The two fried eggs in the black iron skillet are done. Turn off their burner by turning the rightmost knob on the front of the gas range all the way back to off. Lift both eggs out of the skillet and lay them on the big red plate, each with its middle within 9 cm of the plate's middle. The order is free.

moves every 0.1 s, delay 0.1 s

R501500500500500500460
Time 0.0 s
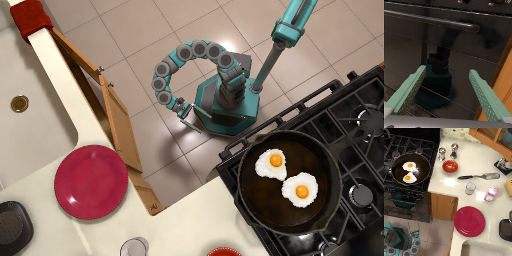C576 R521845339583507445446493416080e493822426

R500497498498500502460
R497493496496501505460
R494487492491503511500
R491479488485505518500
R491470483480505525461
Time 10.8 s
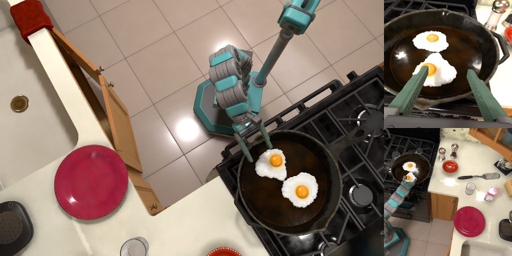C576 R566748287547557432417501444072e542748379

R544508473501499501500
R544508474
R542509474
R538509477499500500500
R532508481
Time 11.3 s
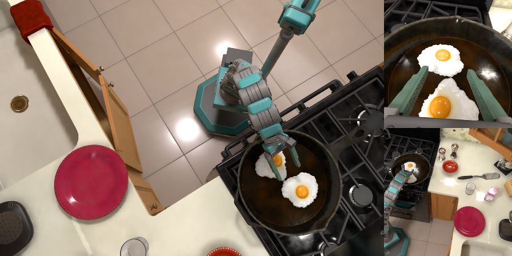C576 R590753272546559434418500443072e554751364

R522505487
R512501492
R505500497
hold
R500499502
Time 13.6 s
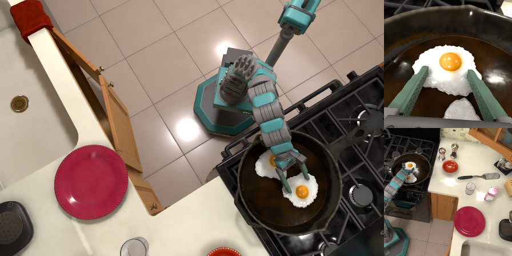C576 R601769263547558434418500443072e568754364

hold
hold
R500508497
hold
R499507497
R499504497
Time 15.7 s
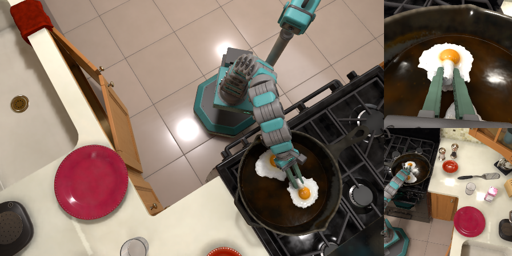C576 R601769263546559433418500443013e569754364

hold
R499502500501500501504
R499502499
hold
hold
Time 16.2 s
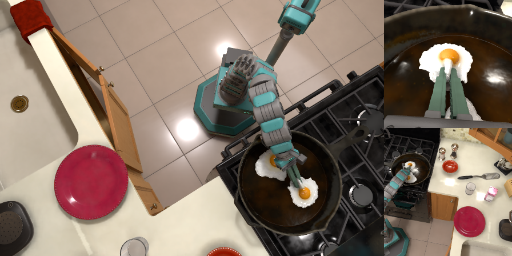C576 R601769263546559433418500443005e569754364

hold
R499502500501500500497
hold
hold
R499502500500500500507
R499502500500500500497
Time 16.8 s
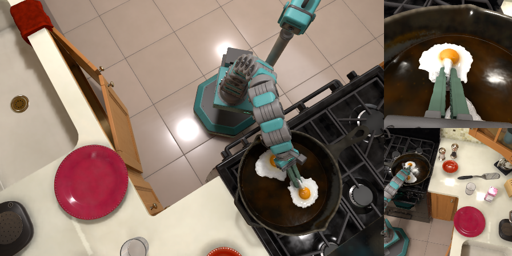C576 R601769263546559434418500443004e569754364

hold
R499502499501500501497
hold
hold
R499501500
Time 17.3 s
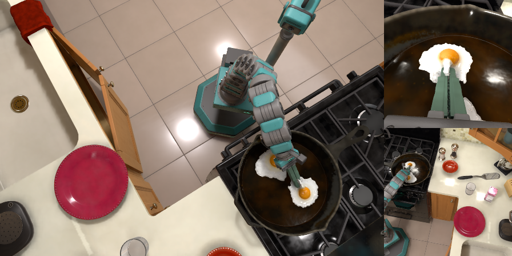C576 R601769263546558433418500443001e569754364

R500497500
R500491500
R499481500499500499500
R498473500498500498500
R500465500495500496500
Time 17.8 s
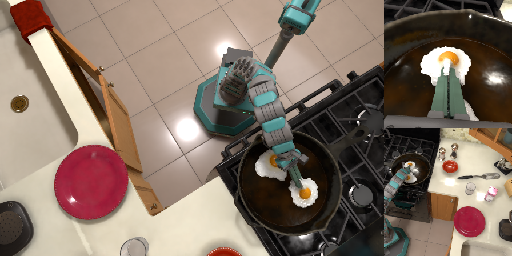C576 R601765262546559433418500443001e567754362

R500462499493499495500
R501462500492499495500e486502492
R500467500493500495500e488503492
R500477500495500496500e491502494
R501485500496499497500e495501496
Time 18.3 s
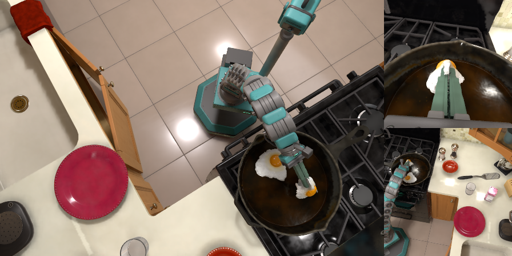C576 R601746262550547428418500443001e559754356

R500492501
R500496502499500499500
hold
R499499501
hold
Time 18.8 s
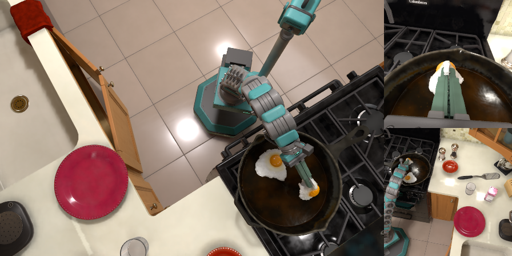C576 R602743262552544426418500443001e558755356

hold
hold
hold
hold
hold
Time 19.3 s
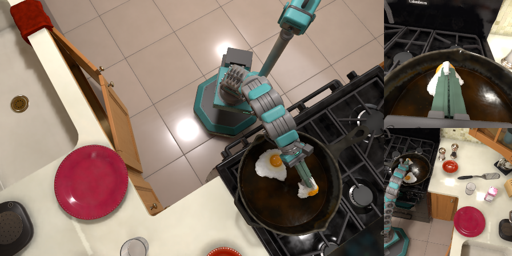C576 R602743262552544426418500443001e558755356

hold
hold
hold
hold
hold
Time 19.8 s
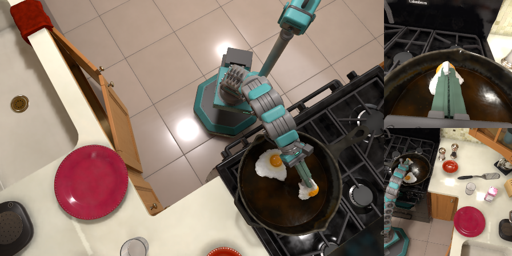C576 R602743262552544426418500443000e558755356

hold
hold
hold
hold
hold
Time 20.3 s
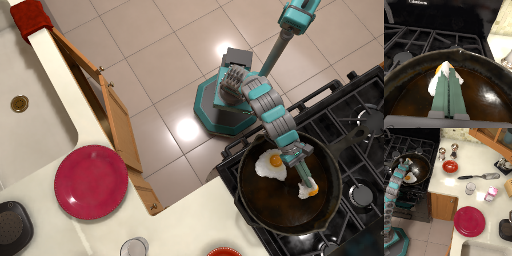C576 R602743262552544426418500443000e558755356

hold
hold
hold
hold
hold
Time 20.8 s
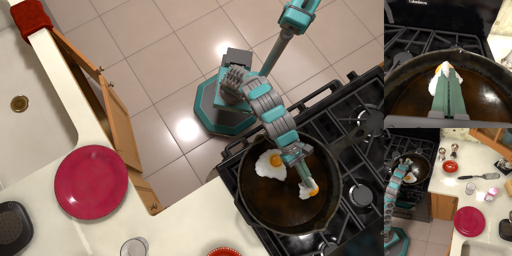C576 R602743262552544426418500443000e558755356

hold
hold
hold
hold
hold
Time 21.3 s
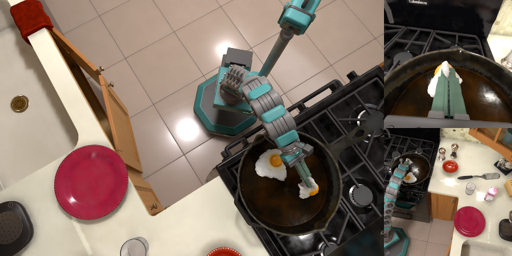C576 R602743262552544426418500443000e558755356

hold
hold
hold
hold
hold
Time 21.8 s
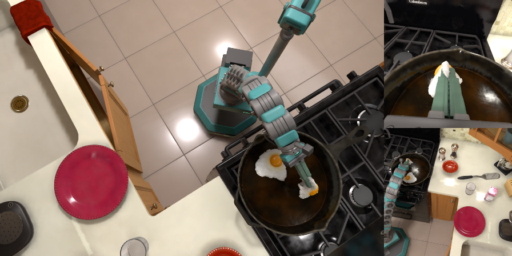C576 R602743262552544426418500443000e558755356

hold
hold
hold
hold
hold
